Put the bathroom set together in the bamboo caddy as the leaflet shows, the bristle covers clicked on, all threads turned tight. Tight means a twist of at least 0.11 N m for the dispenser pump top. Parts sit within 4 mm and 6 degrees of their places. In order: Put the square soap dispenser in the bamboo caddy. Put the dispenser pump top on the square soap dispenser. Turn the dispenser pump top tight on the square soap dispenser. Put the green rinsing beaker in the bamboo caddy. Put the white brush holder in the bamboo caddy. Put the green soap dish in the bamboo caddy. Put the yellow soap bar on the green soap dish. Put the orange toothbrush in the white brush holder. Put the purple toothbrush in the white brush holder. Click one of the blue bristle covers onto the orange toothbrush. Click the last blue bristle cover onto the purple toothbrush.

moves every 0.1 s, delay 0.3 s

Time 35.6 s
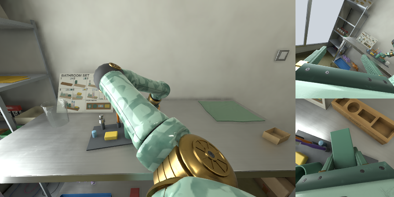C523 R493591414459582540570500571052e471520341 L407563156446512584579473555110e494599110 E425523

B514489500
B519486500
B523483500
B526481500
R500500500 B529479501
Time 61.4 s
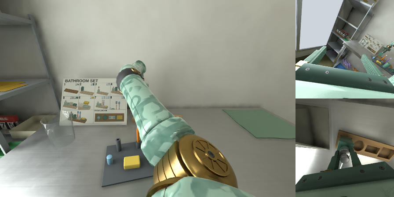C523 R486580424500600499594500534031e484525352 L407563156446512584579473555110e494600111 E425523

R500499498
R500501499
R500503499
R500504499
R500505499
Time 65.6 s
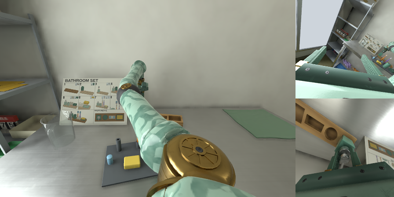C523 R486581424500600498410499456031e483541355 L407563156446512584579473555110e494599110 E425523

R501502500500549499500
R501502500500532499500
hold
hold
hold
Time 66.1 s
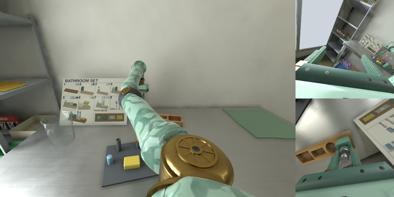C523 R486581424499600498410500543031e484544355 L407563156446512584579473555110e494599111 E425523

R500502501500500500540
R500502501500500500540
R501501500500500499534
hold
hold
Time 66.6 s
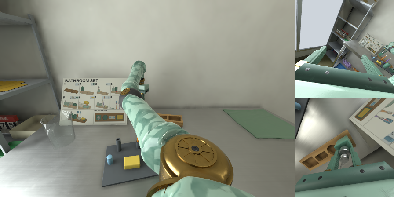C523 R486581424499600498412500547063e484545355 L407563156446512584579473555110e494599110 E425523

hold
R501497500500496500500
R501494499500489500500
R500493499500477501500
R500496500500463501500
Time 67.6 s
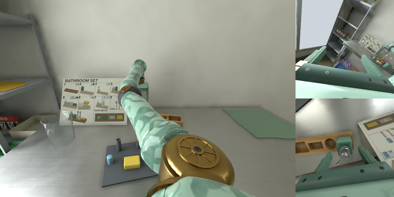C523 R486579424500600499401500488082e483541354 L407563156446512584579473555110e494599110 E425523

R501500500500451500500
R501500500500451501500
R500500500500451501500
R500499500500451500500
R500499500500451500500
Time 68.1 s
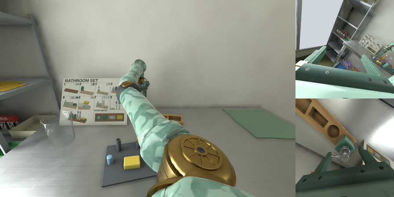C523 R486579424500600499449499414082e482537354 L407563156446512584579473555110e494599110 E425523

R500500500500451500500e501488498
R501500500500451500500
R500499499500451500500
R500499499500451500500
R500499500500462500500
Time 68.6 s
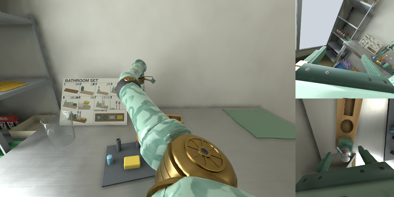C523 R486579424500600499528499404082e483533353 L407563156446512584579473555110e495599110 E425523

R501500500500482500500
R501500500
hold
hold
R501499500500500500460
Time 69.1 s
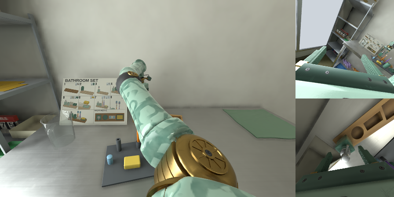C523 R486579424500600499584499446082e483529353 L407563156446512584579473555110e494599110 E425523

R501499500500500500460
R500500500500500500460
R500500500
hold
R501499500500500500460
R500499500500500500460
R500500500500500500462
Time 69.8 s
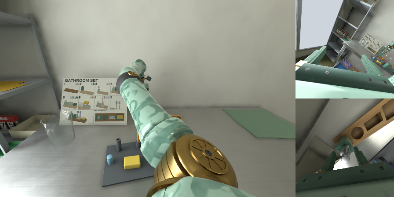C523 R486579424500600499584499446042e484529353 L407563156446512584579473555110e494599110 E425523

hold
hold
R500500500500504500500
R500501499500512500500
R500502499500524500500
R500502500500537500500
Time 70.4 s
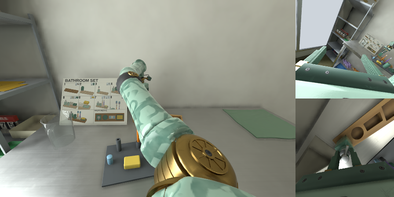C523 R486579424500600499584499445031e484529353 L407563156446512584579473555110e494599110 E425523

R500502500500546500500
R500501500500550500500
R500501500500550500500
R500501500500549500500
R500501500500550500500
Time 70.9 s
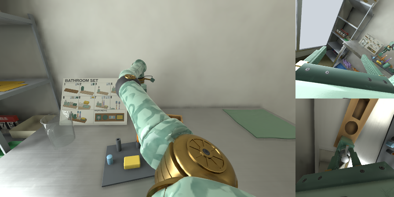C523 R486579424500600499538499408031e482531353 L407563156446512584579473555110e494599110 E425523

R500501501500550500500
R500501501500549499500
R500501500500549499500
R500501500501549500500
R500501500501549500500e499505501
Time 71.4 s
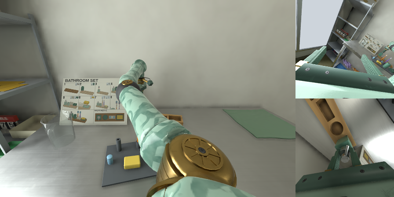C523 R486579424500600498442499418031e482538354 L407563156446512584579473555110e494599110 E425523

R500501501500550500500
R500501501500550500500
R501501500500549500500
R500501500500549499500
R500501500500538499500
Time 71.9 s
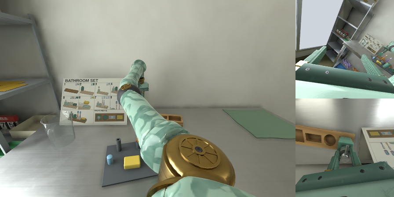C523 R486580424500600498401499487031e483540355 L407563156446512584579473555110e494599111 E425523

R501501500501518500500
R501501500500505500500
hold
hold
hold
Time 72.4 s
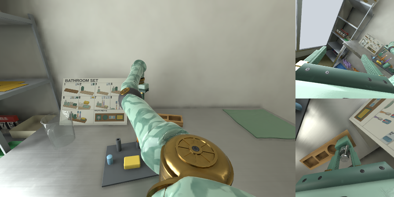C523 R486580424499600499412500547031e483544355 L407563156446512584579473555110e494599110 E425523

R501501501500499500540
R501501501500499500540
R501500500500500499531
R500499499
hold
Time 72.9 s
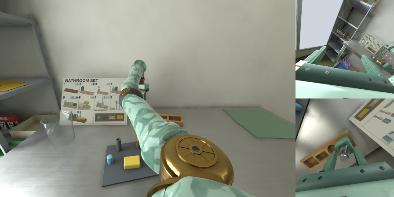C523 R486580424499600498412500547071e484544355 L407563156446512584579473555110e494599110 E425523

hold
R501499500500495501500
R501498500500488501500
R500498500500477500500
R500499500500463500500
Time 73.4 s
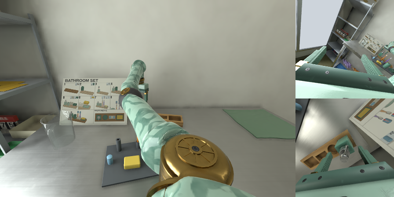C523 R486580424500600498411501545082e484544355 L407563156446512584579473555110e494599110 E425523

R500500500500454500500
R500500500500451500500
R500500499500450500500
R501499499499451500500
R501499500499451500500
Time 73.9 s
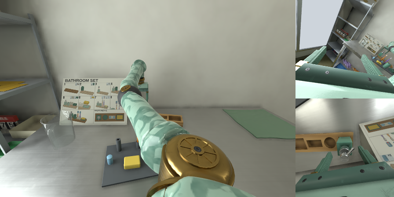C523 R486580424500600499402500479082e483541354 L407563156446512584579473555110e494599110 E425523

R501499500500451501500
R500500500500451501500
R500500500500451500500
R500499500500450500500e501487499
R500499500500451500500
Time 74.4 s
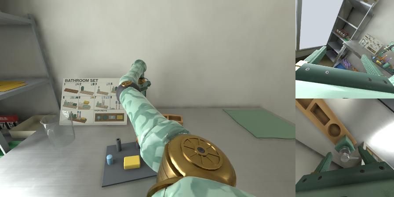C523 R486580424499600499448498414082e482538354 L407563156446512584579473555110e494599110 E425523

R500499499500452500500
R501500499500452500500
R501500500500451500500
R501500500500451501500
R500499500500462501500
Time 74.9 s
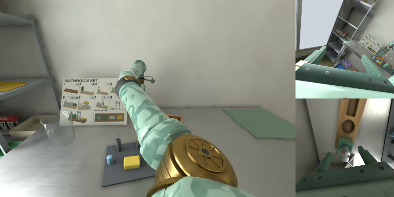C523 R486580424500600499536499407082e482533353 L407563156446512584579473555110e494600110 E425523

R500499500500482500500
hold
R501500500500500500500
hold
hold
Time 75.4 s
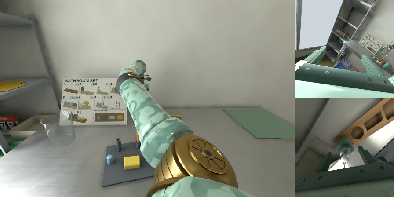C523 R486580424500600499584500445082e483529353 L407563156446512584579473555110e495600110 E425523

R500499500500500500460
R500499500500500500460
R500500500500500500460
R500500500500500500460
hold
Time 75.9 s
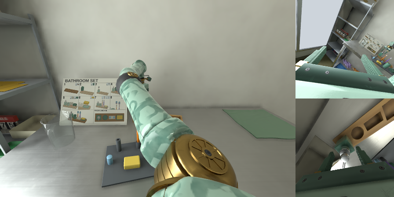C523 R486580424500600499584500445041e483529353 L407563156446512584579473555110e495600110 E425523

hold
hold
hold
R500500500500504500500
R500501500500512500500
R501501500500524500500
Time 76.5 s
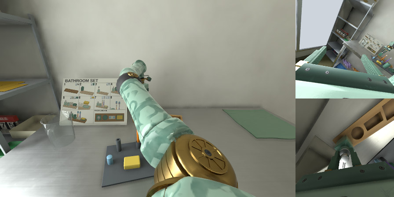C523 R486580424500600499584500445031e483529353 L407563156446512584579473555110e494600110 E425523

R501501500500537500500
R500501500500546499500
R500501500500549499500
R500501500500549499500
R500501500500549500500
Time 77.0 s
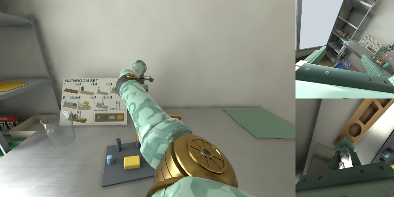C523 R486580424499600499561500421031e483531353 L407563156446512584579473555110e494600111 E425523

R500501500500549500500
R500501500500549500500
R500501500500549499500
R500501500500550499500
R500501500500549500500
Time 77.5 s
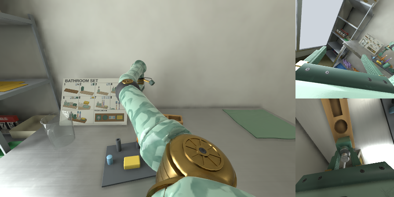C523 R486580424500600499466499406031e482537354 L407563156446512584579473555110e494600111 E425523

R500501500501548500500e499505501
R500501500501549500500
R500501500500549500500
R500501500500549500500
R500501500500549499500
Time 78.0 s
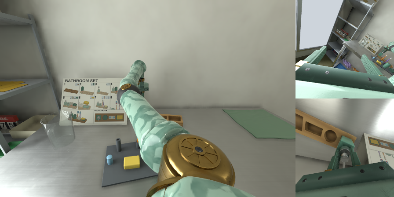C523 R486580424500600499405499469031e482541354 L407563156446512584579473555110e494600111 E425523

R500501500500538499500
R501501500500519500500
hold
hold
hold
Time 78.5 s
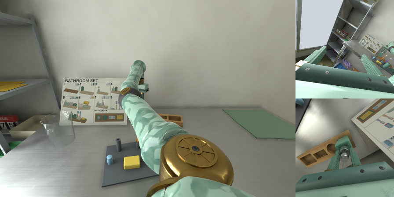C523 R486580424500600498410501543031e484544355 L407563156446512584579473555110e494600111 E425523

R500501500500499500540
R500501500500499500540
R500500500500499500540
R501499500500500499519
hold
